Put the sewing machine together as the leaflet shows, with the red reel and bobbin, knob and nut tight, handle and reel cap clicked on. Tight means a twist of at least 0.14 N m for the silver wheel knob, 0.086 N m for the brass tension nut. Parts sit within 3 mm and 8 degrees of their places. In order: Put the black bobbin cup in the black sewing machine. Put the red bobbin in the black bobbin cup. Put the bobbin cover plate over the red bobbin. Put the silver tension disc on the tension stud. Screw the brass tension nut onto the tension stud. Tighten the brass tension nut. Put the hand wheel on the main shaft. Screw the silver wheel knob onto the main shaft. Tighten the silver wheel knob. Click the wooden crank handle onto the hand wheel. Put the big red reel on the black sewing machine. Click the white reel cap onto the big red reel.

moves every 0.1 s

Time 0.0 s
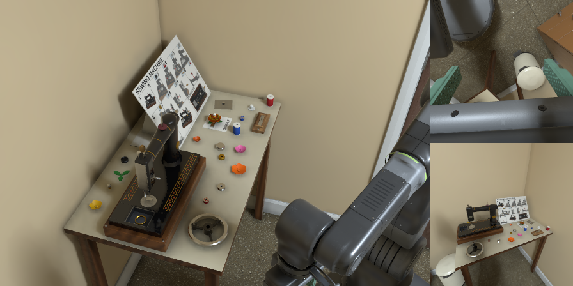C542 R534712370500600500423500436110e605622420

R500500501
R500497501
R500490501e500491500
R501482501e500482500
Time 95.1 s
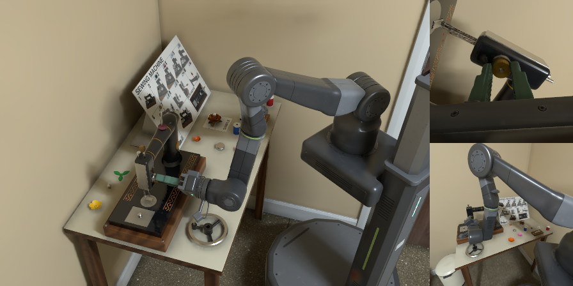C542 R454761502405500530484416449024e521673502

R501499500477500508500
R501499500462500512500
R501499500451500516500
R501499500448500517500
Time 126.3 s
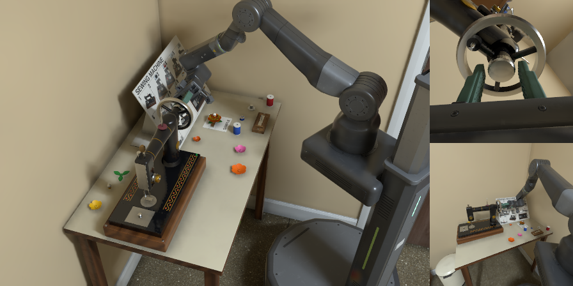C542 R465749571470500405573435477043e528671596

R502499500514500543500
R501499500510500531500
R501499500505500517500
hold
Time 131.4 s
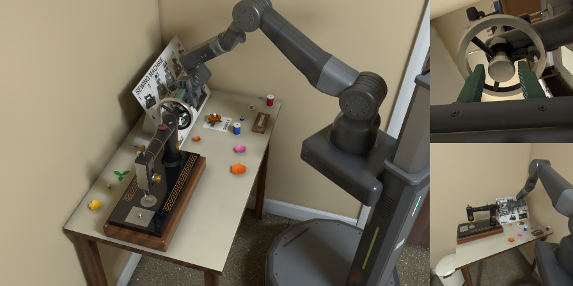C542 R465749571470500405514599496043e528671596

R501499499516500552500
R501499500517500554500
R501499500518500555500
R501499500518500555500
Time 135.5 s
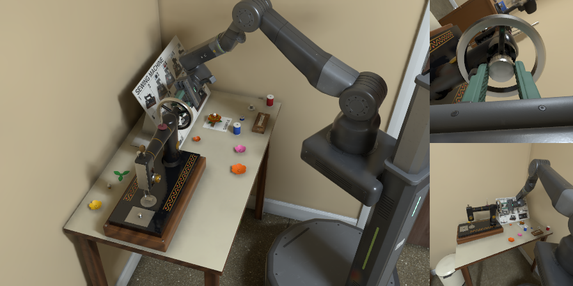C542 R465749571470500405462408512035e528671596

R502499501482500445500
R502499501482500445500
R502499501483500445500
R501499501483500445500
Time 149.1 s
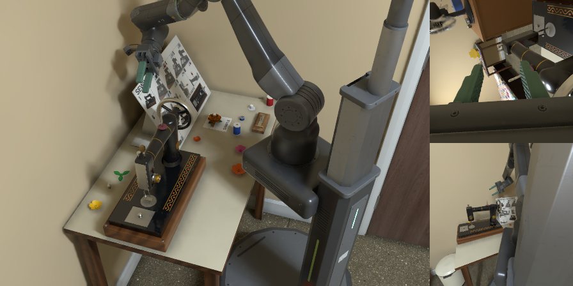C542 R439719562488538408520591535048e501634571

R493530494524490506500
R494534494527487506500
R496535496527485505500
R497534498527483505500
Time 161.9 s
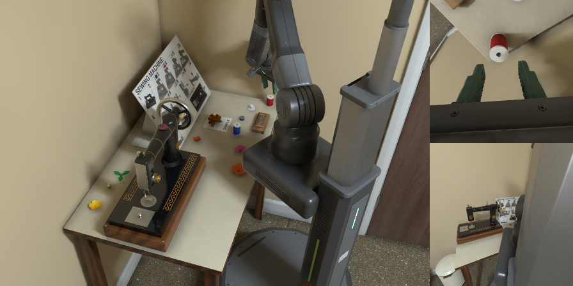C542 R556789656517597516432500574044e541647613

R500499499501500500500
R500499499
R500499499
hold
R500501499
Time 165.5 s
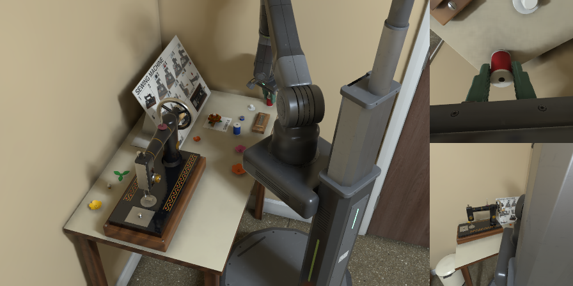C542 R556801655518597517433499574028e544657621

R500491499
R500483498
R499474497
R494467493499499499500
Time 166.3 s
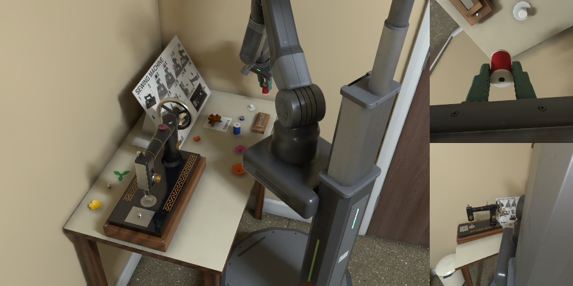C542 R550780647519597515431502573028e536637602

R465466459498497497500
R464466458499496498500
R463466458500495498500
R463467458500495498500
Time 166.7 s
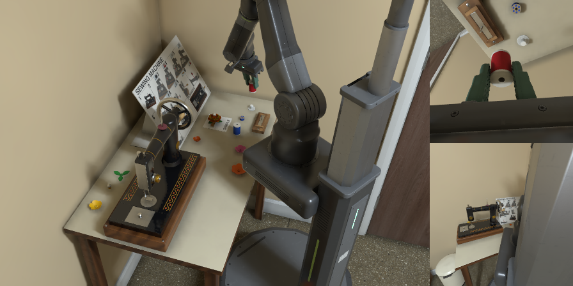C542 R534765630523596515427506568028e528624580

R463467459500494499500
R462467459501493500500
R462467459502493500500
R462467459502493500500
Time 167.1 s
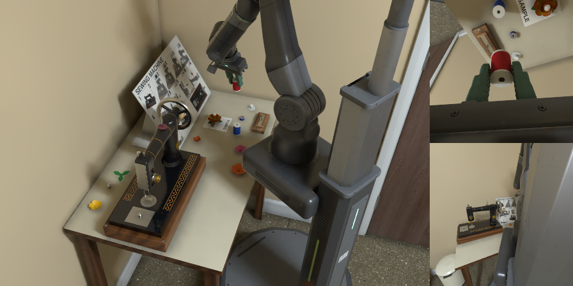C542 R518750611523595519421506561028e529615557

R461467459501492501500
R461468459501492501500
R461468460501492501500
R460468459501492501500
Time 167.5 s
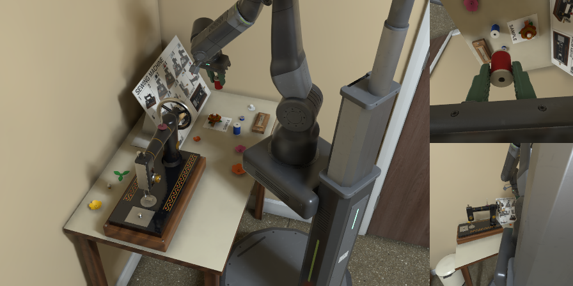C542 R499734591519595525413504550028e537610541

R460470458501492502500
R460472457501492502500
R460474456500493502500
R459478454498494502500
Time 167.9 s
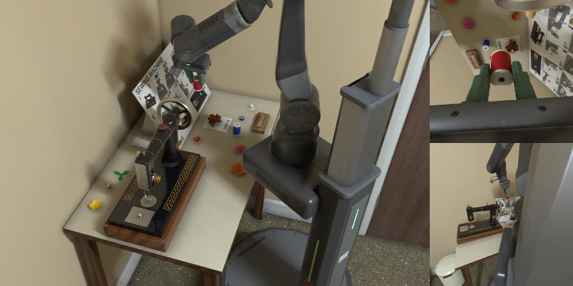C542 R484723574514595529408502540028e542608533

R459483452497495502500
R459487452497495502500
R461491454497496502500
R467495460497497502500
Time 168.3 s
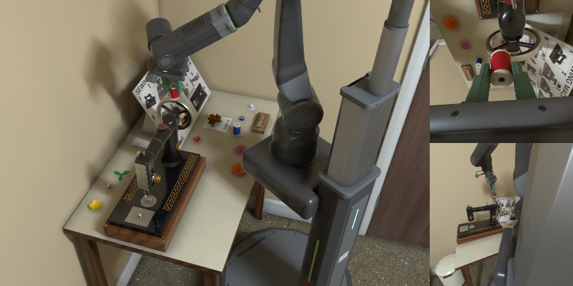C542 R464715550509596526405501532028e536610529

R474499469498498502500
R483503480498499502500
R492504491
R497503498
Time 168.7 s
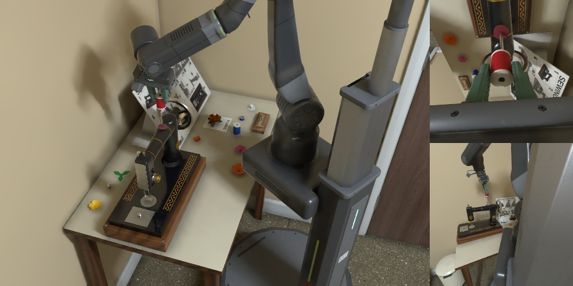C542 R456716540507597524405500530028e531611526

R499501500
hold
hold
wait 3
R502500502
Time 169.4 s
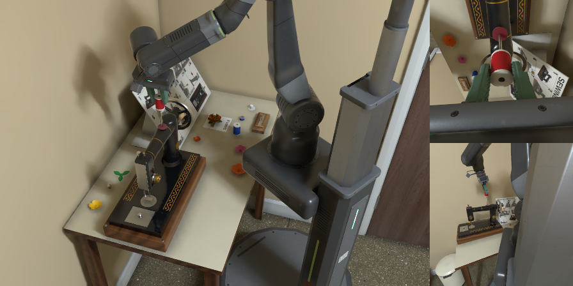C542 R456717540507597523405499530028e530611526

hold
R502499502
hold
hold
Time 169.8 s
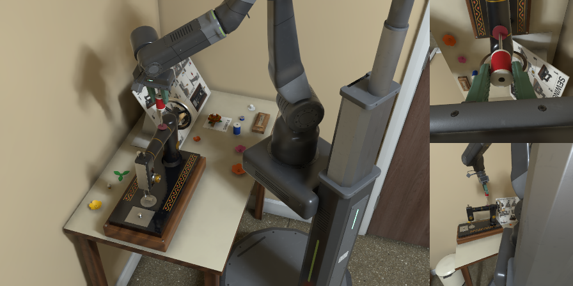C542 R456717541507597523405499530028e531611526

R501502500
R501506500
R501509501
R501511501
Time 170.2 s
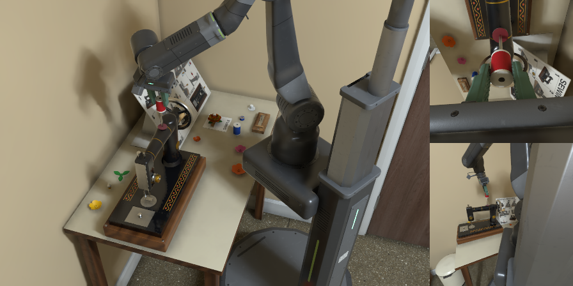C542 R456720540507597523405499530028e529612525

R501512500
R501514500
R501516501
R501518501
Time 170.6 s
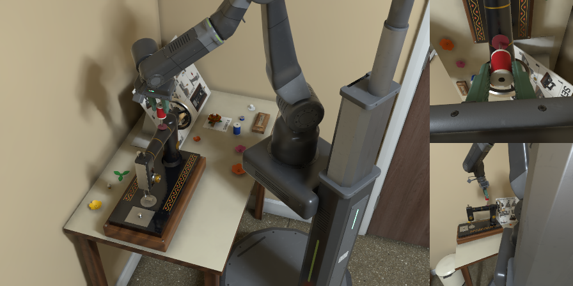C542 R456726540507597524405499530028e525613525

R501519501
R501518500
R502516500
R502512501
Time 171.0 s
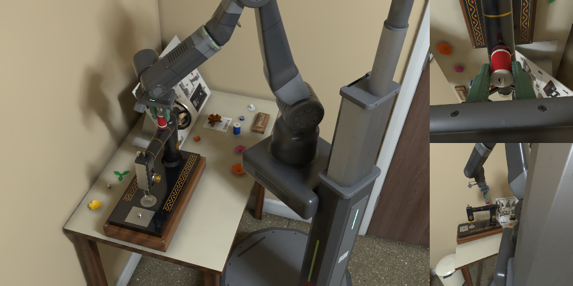C542 R456734540507597524405500530028e520615524

R501508501
R501504501
R501502500
hold
hold
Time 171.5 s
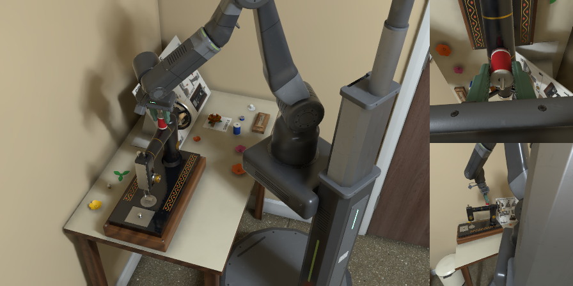C542 R456736540507597524405499530028e519616523

R501501501499500500514
hold
R501501501500500500500
hold
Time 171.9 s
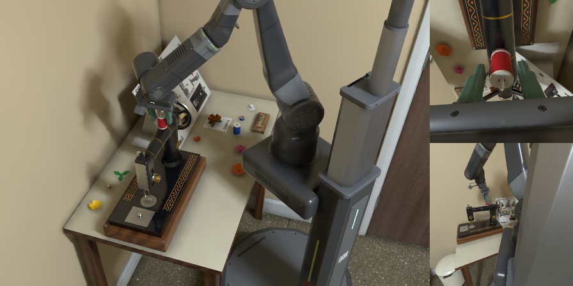C542 R456736541507597523405500530042e519616524

R501500500
hold
R501497500
R501492500
R501486501
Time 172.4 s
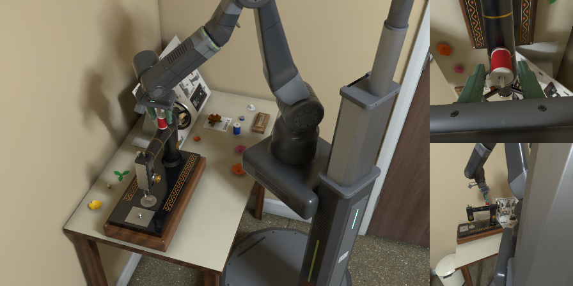C542 R456734540507597523405500530042e520615524

R502479501
R505475505500501500500
R510474512500503500500
R518479522500507501500
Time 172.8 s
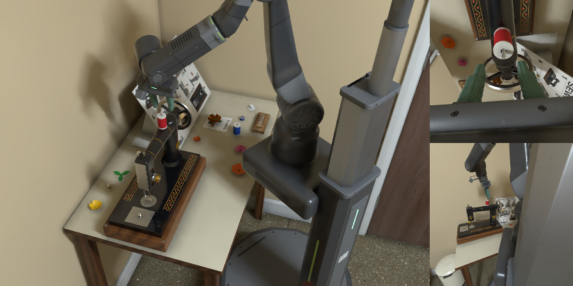C542 R459724544507597523406499533042e527612526

R527487532499510501500
R535497540499512501500
R539507546499514501500
R540515548498517500500
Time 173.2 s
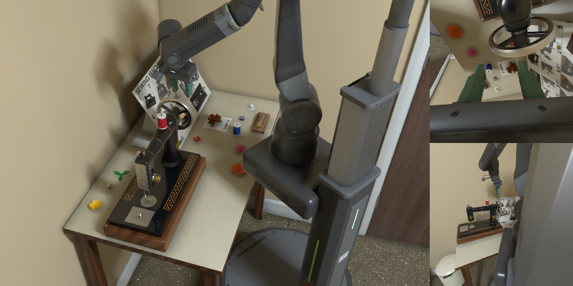C542 R474724562510598519414499551042e537609532

R540521547498518500500
R538526546498519500500
R537529546497520501500
R535532546497521502500
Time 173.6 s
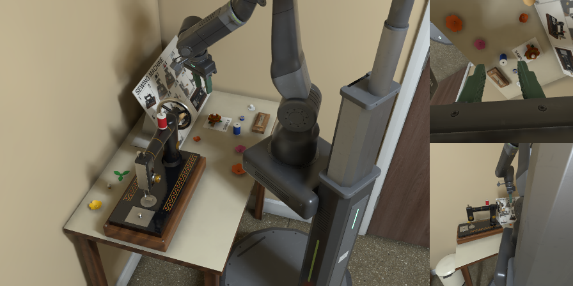C542 R491736583513599510433501574042e536610540

R534534545498522502500
R533535544498522502500
R533536544498522502500
R532537545499522502500
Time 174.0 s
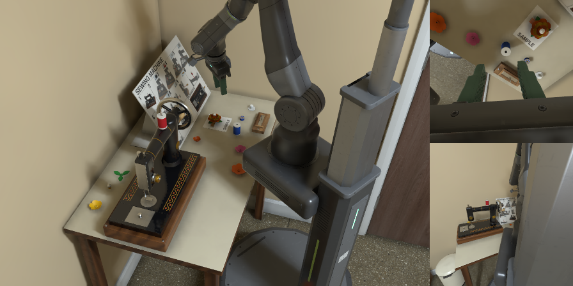C542 R505751602512599502462503592042e527615556

R531537545500522503500
R532537545500521503500
R532536545500520503500
R531537545501520503500
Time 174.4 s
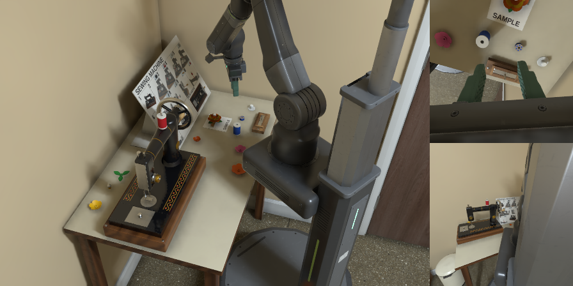C542 R519767622507600497492503600042e524625579

R531537545501520503500
R530537544502519503500
R529536543503517503500
R525533537502515503500
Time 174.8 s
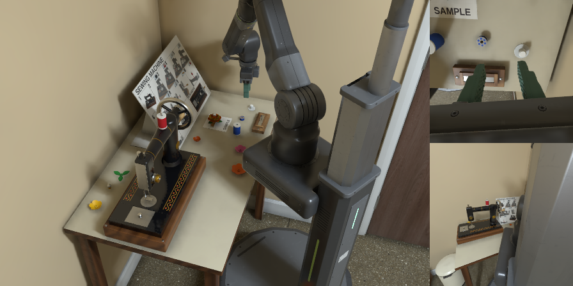C542 R530781639502600498517501598042e529639601

R520529529502512502500
R513522520502507501500
R507513510501503500500
R503506503501502500500
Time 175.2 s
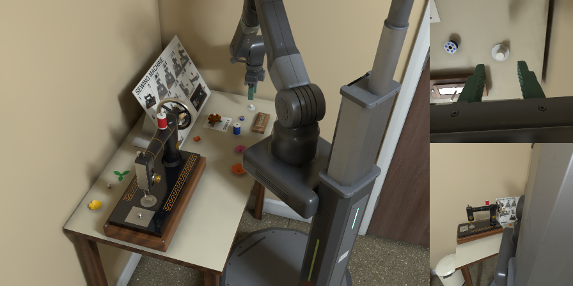C542 R536791649500600499529501596042e533648612

hold
R500500499
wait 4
R499499498
R498499497
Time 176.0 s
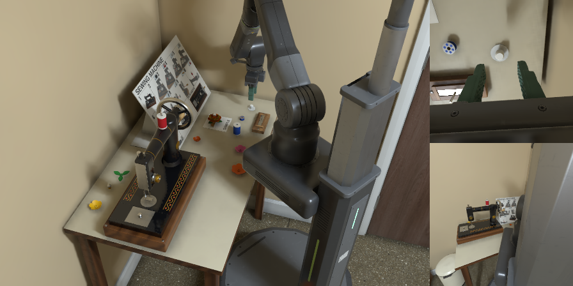C542 R537792649500600500530500595042e532648612

hold
hold
hold
R501502499500500500492
R501506499
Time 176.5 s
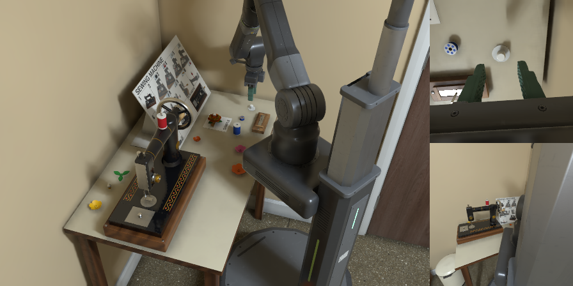C542 R536792649500600500530500595042e532649612

R500512499
R500517498
R500520498
R500520499
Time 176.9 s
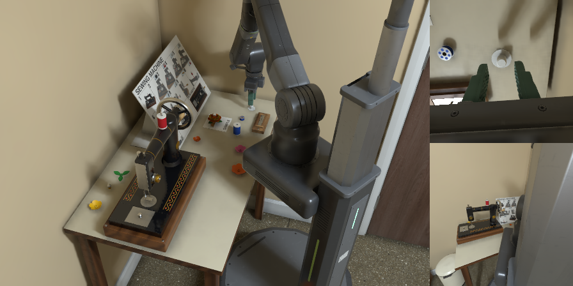C542 R536800649500600500530500595034e531654616

R500518499
R500513499
R500507499
R500503499
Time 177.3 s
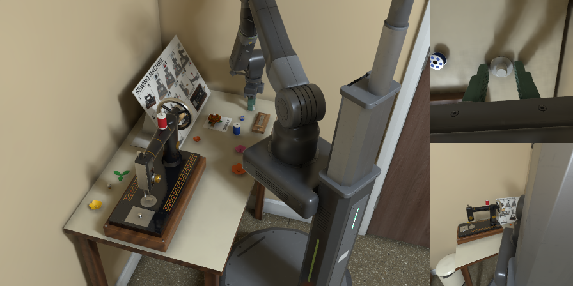C542 R536806649500600500530500595034e530660619

hold
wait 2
R500499499500500500466
hold
hold
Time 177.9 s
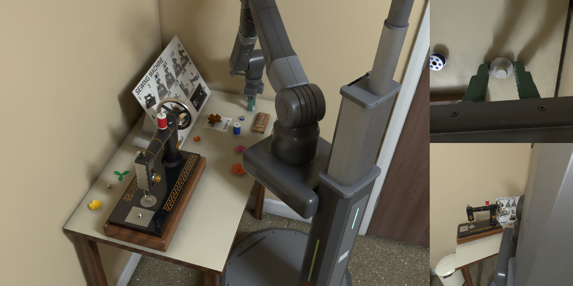C542 R536806649500600500530500595032e530660619

hold
hold
hold
R500497499
R500492499
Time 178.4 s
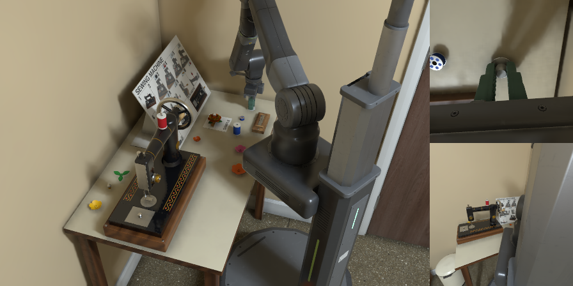C542 R536806649500600500530500595014e530660619

R500483498
R500474497500499500500
R496466494500498500500
R491460488499497500500
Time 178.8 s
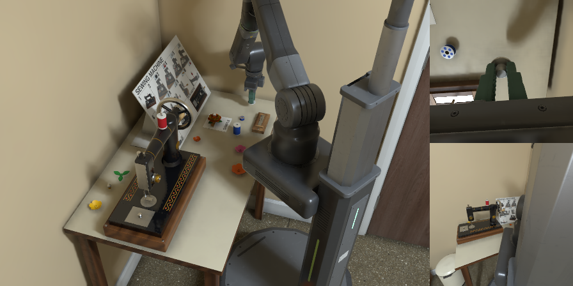C542 R536795648500600500529500596014e531651613

R484459478498494499500
R477460468498491499500
R472461462498489499500
R469462458498487499500
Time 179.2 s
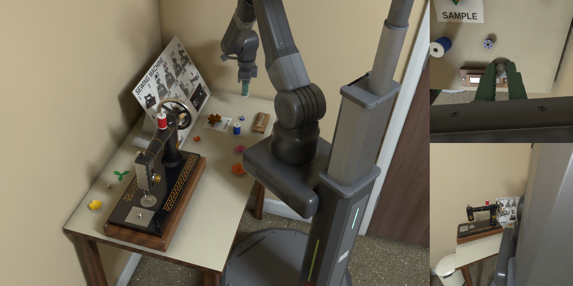C542 R526778635501600498517502599014e528635597

R468462456498486499500
R468462456498486499500
R468463457499485499500
R467463457499484500500
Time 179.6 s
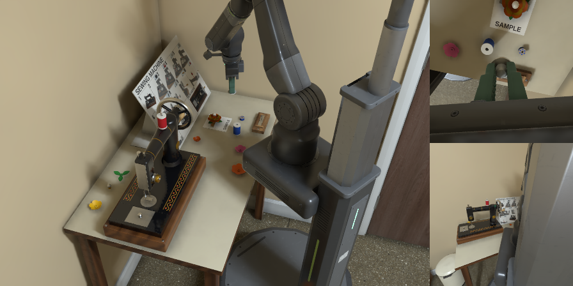C542 R512761616504600497495504600014e525622574

R467463457499484501500
R467463457500483501500
R467463457500482501500
R467463457500482501500
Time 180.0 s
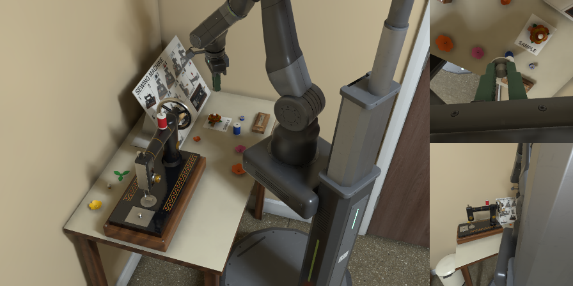C542 R497745597504600498469503595014e530613553

R466464457501482501500
R465465456501482502500
R465468455500482502500
R465471454500482501500
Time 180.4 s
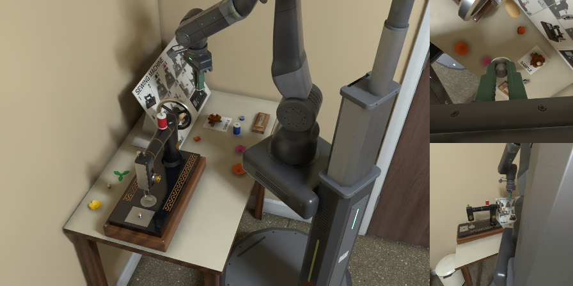C542 R483730578503600501444500583014e539609540

R464474452499483501500
R463478449499483501500
R463483449499484501500
R465488451498485501500
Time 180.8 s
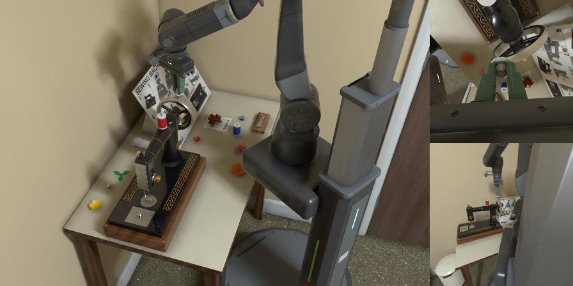C542 R467720556502600502425500566014e539609533

R471493458498488501500
R477498468499491501500
R485501479499494501500
R492503490
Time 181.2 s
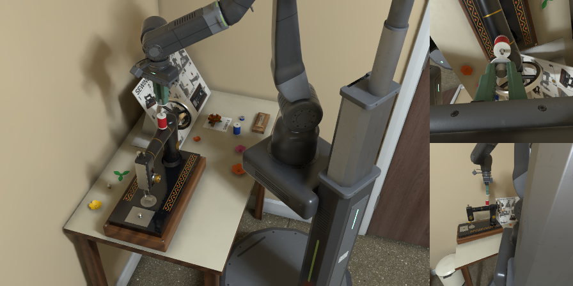C542 R457718542501600501417500555014e534610530

R498503497499499500500
hold
R501500500
hold
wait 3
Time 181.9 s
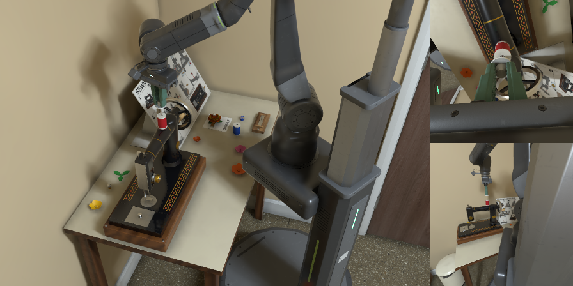C542 R456719540501600500416501554014e533610529

R502500502
hold
hold
hold
R501502501
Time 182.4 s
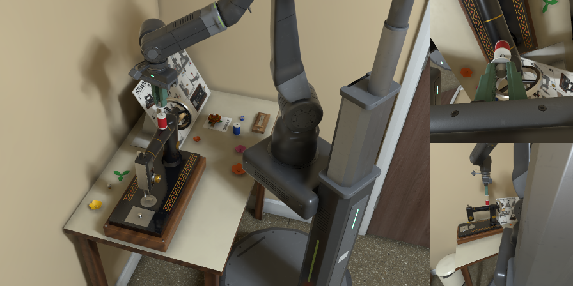C542 R456720540501600500416501554014e533610530

R501505501
R501509501
R501512501
R501512501
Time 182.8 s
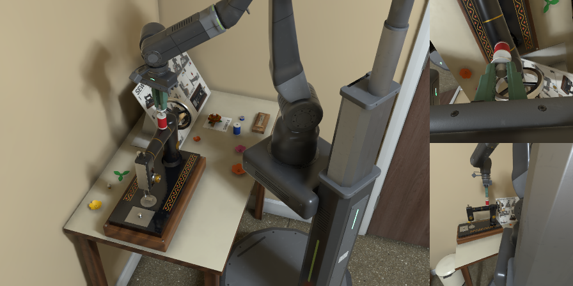C542 R456723540501600500416501554014e530611529

R501511501
R501510501
R502509501
R502510501
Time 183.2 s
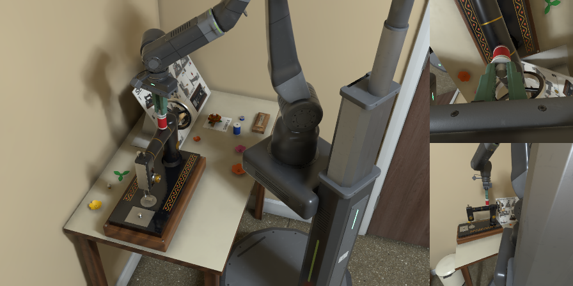C542 R456728540500600499416500554014e528612529

R502509501
R502508501
R502510501
R502512501
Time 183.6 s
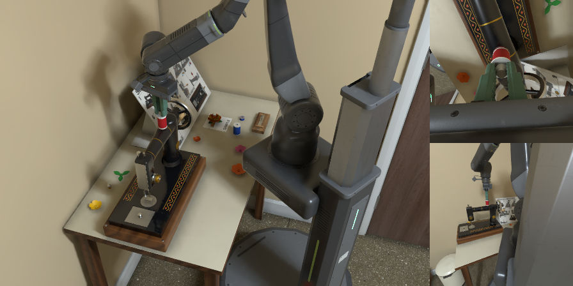C542 R456729540500600500416500554014e527612529

R502513501
hold
hold
hold
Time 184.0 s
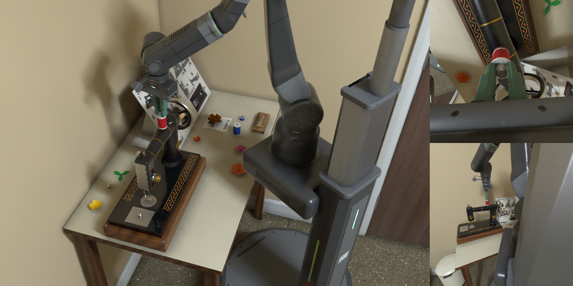C542 R456730540500600500416500554014e526612529

R502508501
R502505501
R502501501
R502498501
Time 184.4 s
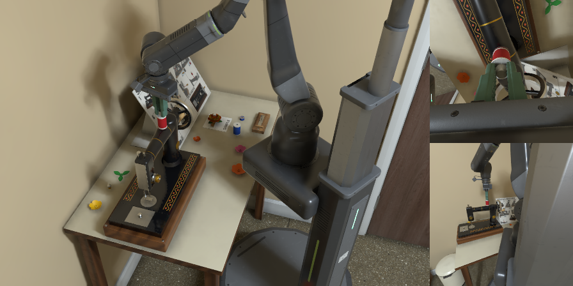C542 R456730540500600500416500554014e527612529

hold
R502497501
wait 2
R502497501501500500536
hold
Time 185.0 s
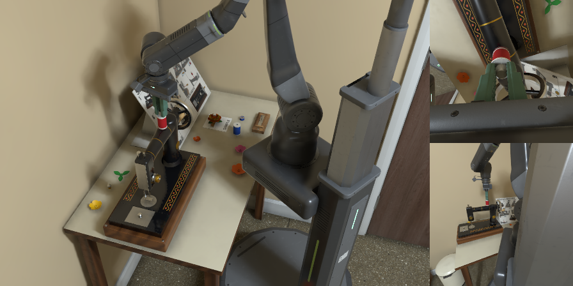C542 R456730540500600500416500554017e527612529

hold
hold
hold
hold
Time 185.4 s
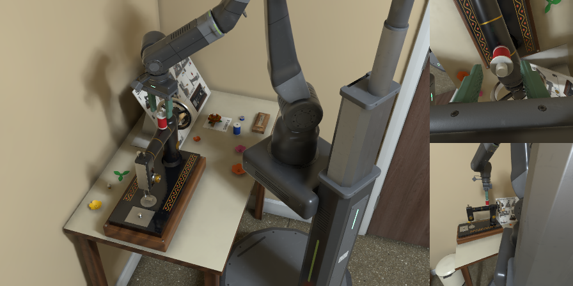C542 R456729540500600501416500554050e527612529

R501498501
R501495501
R501489500
R502482500
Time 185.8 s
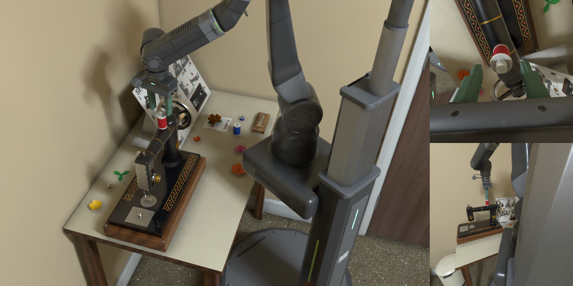C542 R456726540500600501416500554050e529612529

R503477500
R505474500
R509473500
R516475500
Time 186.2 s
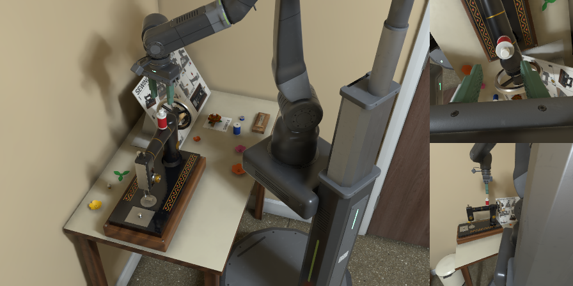C542 R459714540500600501416500554050e537609530

R521478499
R523482498
R519487499
R514492499
